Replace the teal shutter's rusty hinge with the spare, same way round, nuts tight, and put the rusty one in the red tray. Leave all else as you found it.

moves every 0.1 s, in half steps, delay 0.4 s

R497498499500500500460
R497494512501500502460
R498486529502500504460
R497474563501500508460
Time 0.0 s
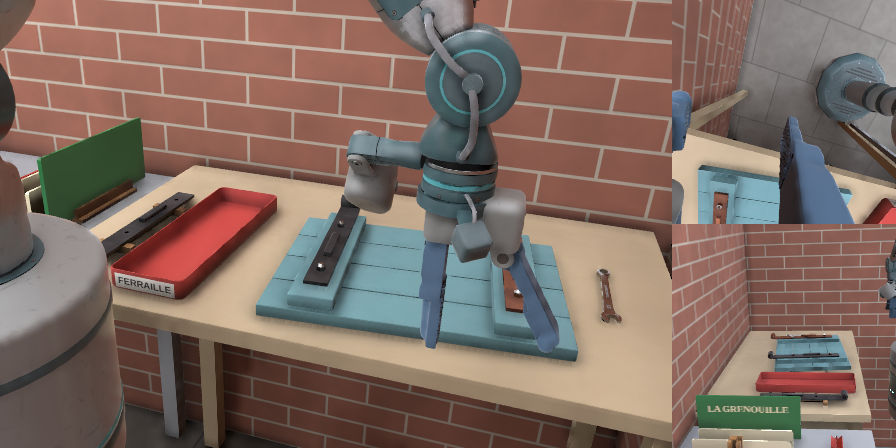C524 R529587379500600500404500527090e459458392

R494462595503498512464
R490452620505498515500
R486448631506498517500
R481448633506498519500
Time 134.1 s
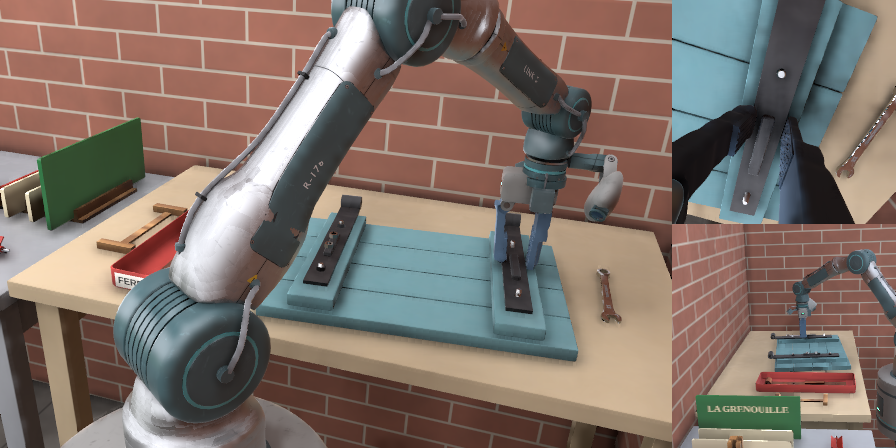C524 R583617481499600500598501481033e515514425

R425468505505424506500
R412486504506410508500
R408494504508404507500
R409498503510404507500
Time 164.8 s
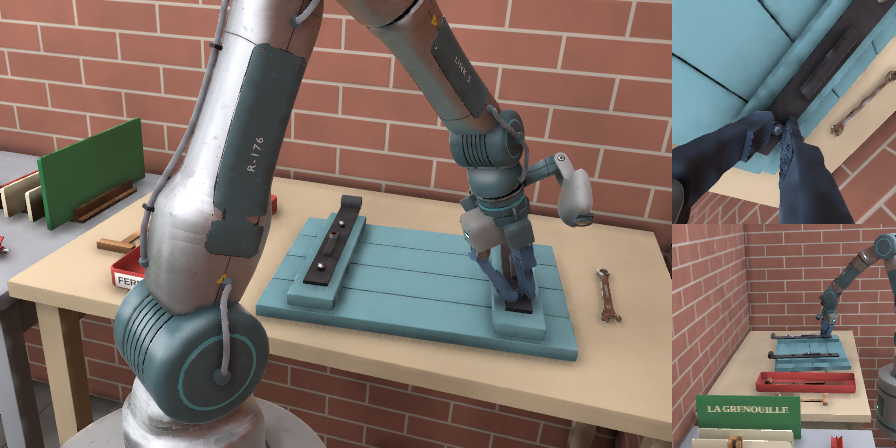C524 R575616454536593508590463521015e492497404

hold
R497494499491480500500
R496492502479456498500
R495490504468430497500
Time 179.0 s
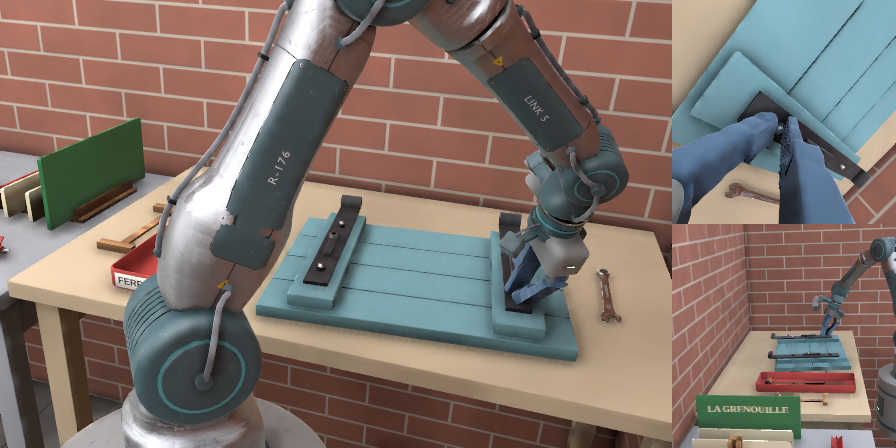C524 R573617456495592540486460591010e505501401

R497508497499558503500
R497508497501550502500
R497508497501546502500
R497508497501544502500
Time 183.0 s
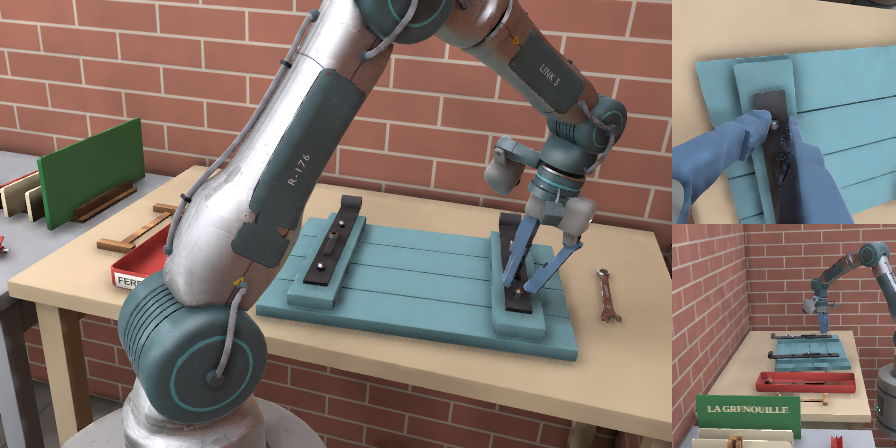C524 R570613454475597498415478548017e512507412

R499506498505490515500
R499510498500500509500
R498512496499500503492
R494516496
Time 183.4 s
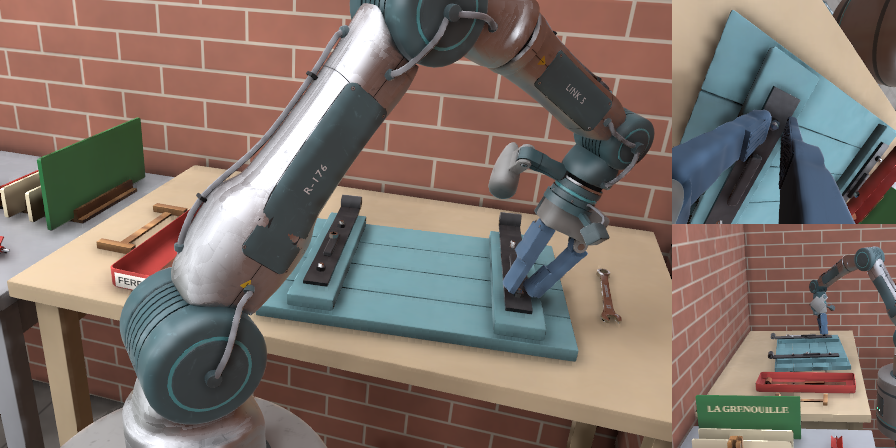C524 R570614454460592497409460495017e520512414

R493520499
R490518498
hold
R490518498497500503500
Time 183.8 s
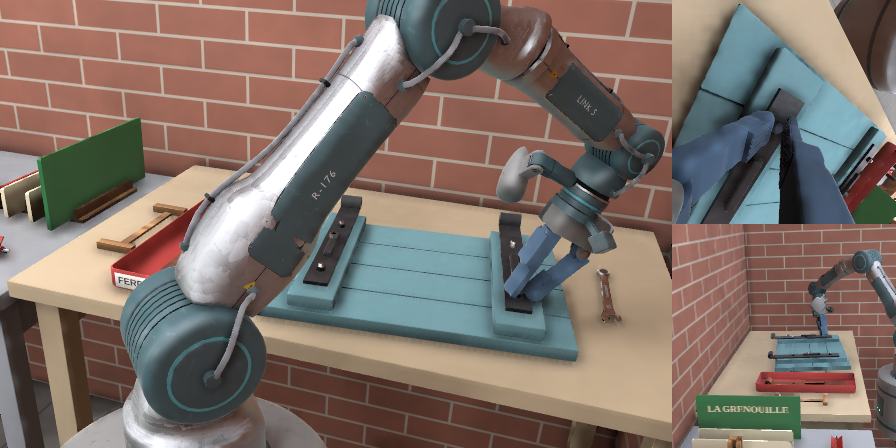C524 R570616453455589497411455493012e524515415

hold
hold
hold
R490518498497512503500
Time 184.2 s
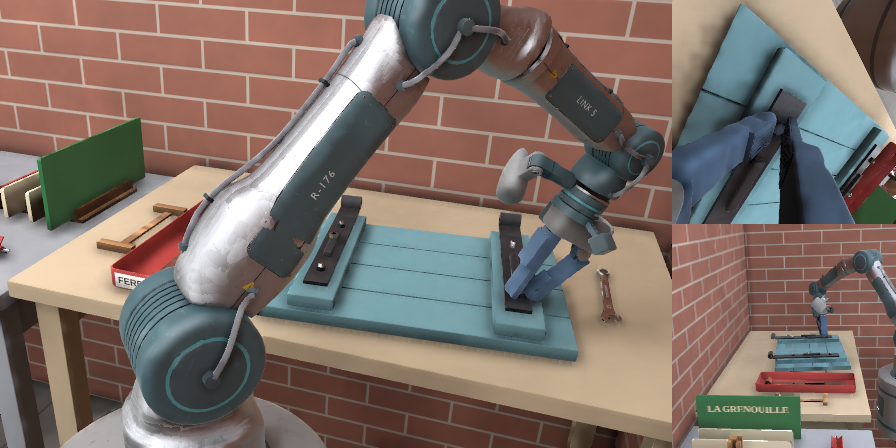C524 R570616454456590498410456493011e524515415

R491518500497524503500
R491518500497534503500
R491516500497540503500
R492516501499546503500
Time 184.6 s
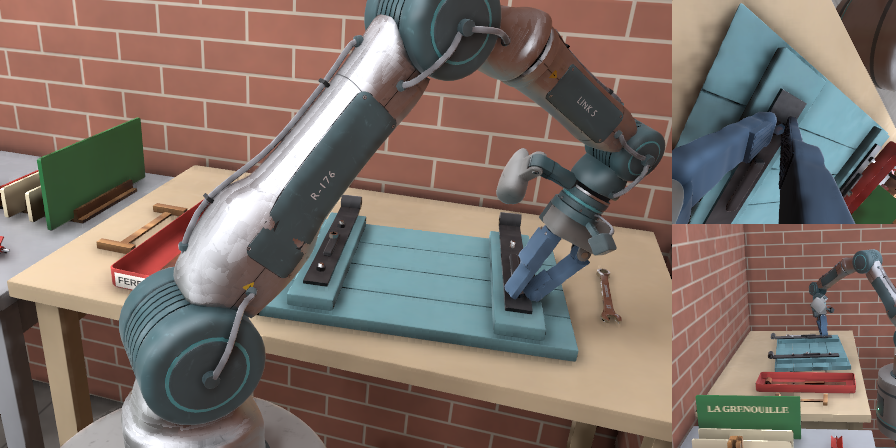C524 R570616454456590498411456494011e524515415

R492516501498550501500
R492516501498552501500
R494514501498550501506
R492508497495534498500
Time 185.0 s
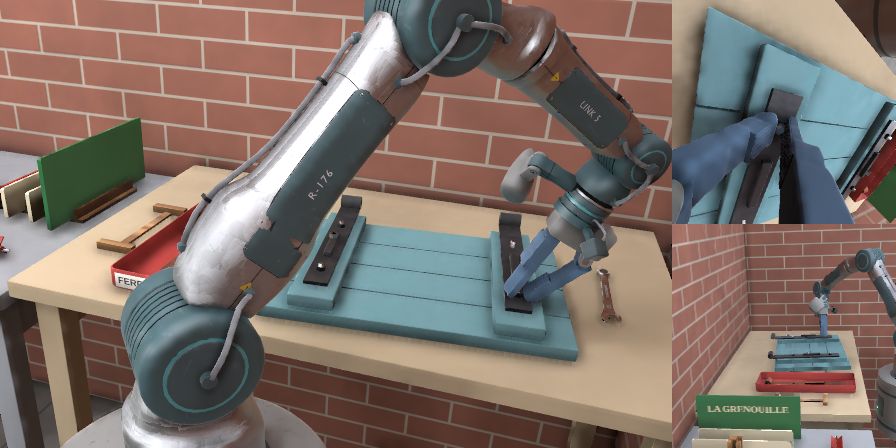C524 R570617454456589509412455517010e523514412

R490498493493518494514
R488488492
R491482495497504499500
R495488498
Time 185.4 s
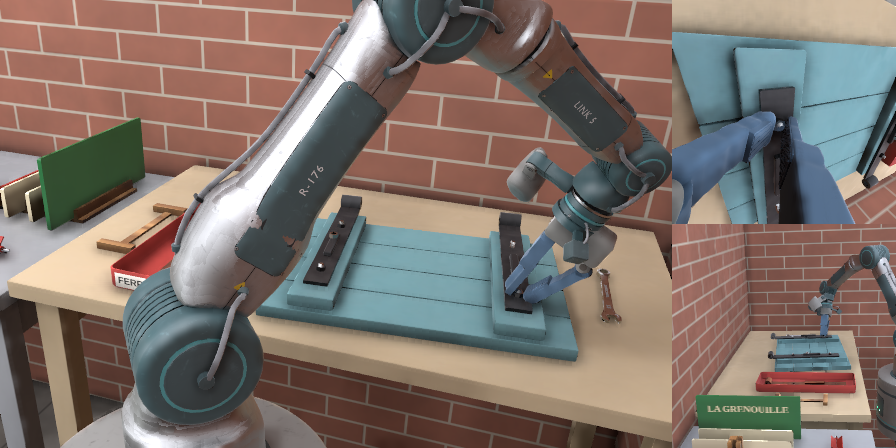C524 R571616456463590523422457545012e520510408

hold
hold
hold
R496482500500500500504
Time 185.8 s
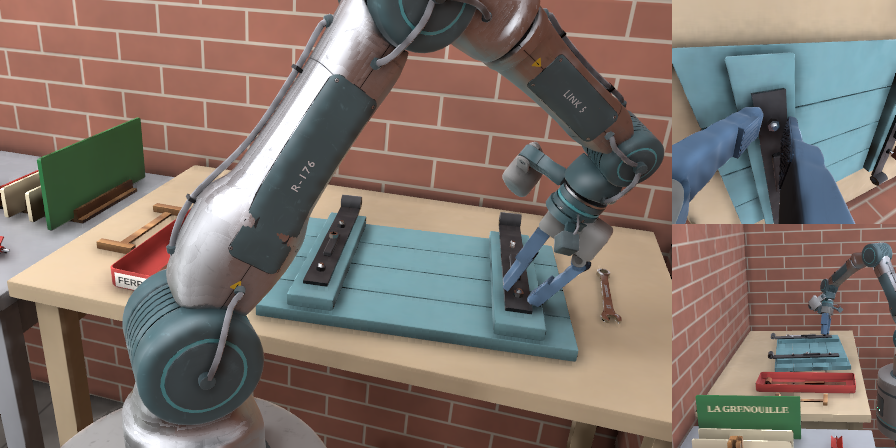C524 R570614455466592522423460550026e516508407

R485468507500498500500
R456464524501492497500
R427470542500488496500
R405480553498486495500
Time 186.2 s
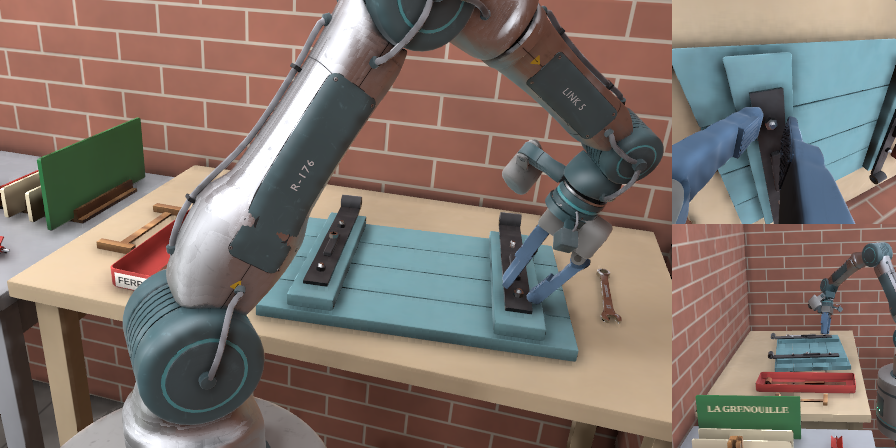C524 R570613455466592521423460550026e515507407

R398490556498484495500
R396496557498484496500
R397498559501484497500
R397498559501484497500
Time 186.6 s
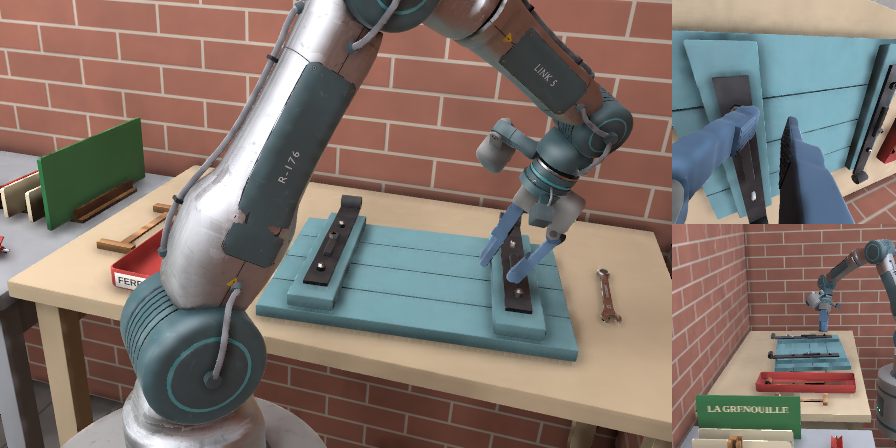C524 R559607461467592519419462545030e508503407

R395498558499484498500
R395496558499484498500
R397498559499484498500
R404500556499484498500
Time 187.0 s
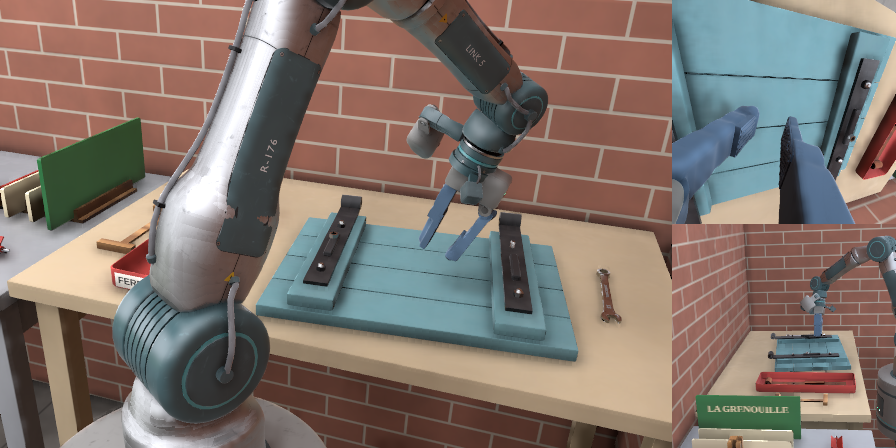C524 R538606474468594514413465536030e496499409

R411500551499486498500
R427504542500488500500
R444508532503492501500
R469512518503496501500
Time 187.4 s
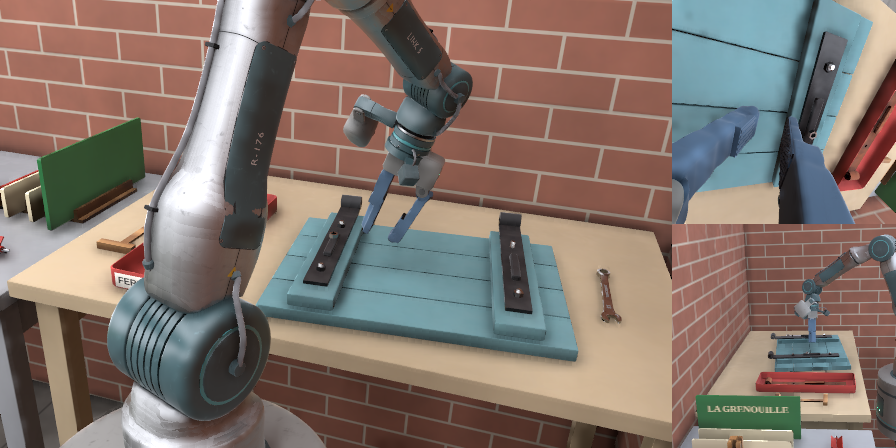C524 R516607486470595509409468525030e488498412

R485512507
R496508502
hold
R499498498500500500500
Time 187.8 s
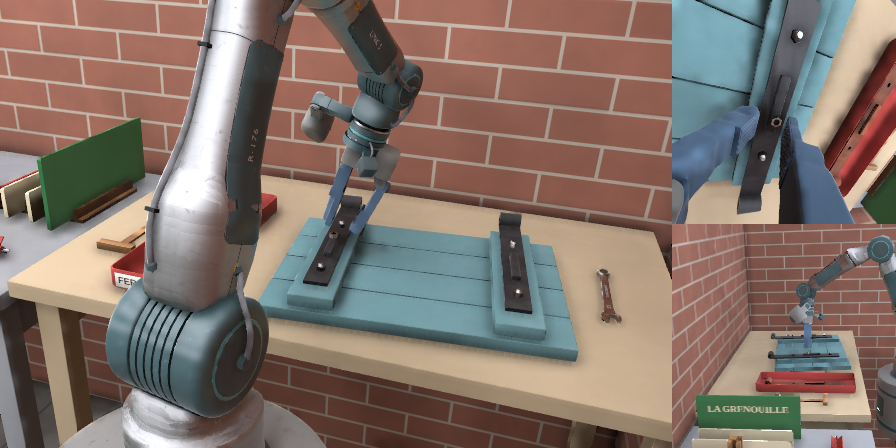C524 R502608494470595506406470518030e483498416

hold
R497498499500500500488
R498504501
R499512503
R499516503
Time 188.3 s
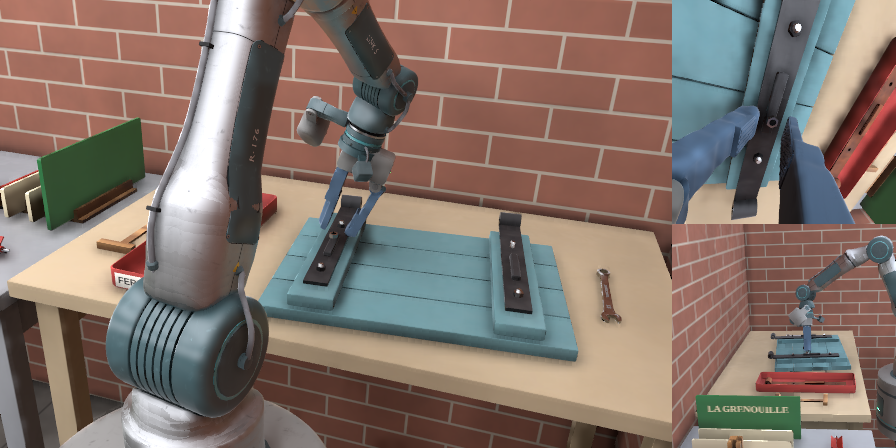C524 R501610494470595506407469518030e483499418

R498518501
R499516498
R501512497
R501506497
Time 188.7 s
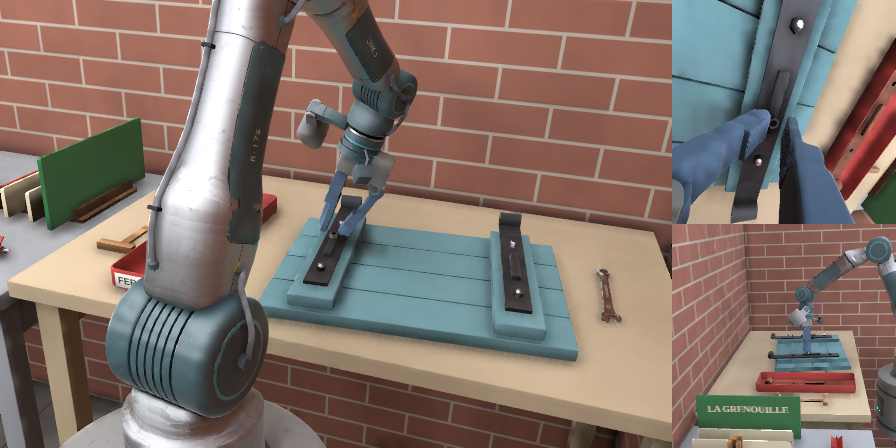C524 R501612495470595506407469518018e484499419

R501502497
R501500497
R503498497500500500497
hold
